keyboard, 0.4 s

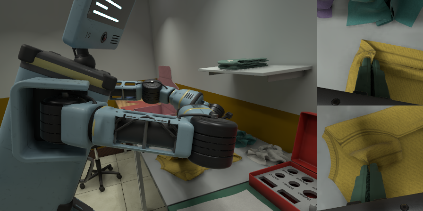R 56 412 784, -13 90 42, 96 1 27, 3. L 245 430 909, 19 83 52, 25 47 -85, 2. Base. Camera 466, -2 24 97, 100 10 0

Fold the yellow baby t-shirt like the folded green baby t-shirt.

R> d1 f12 s2 z2 L> a1 f6 w3 z3
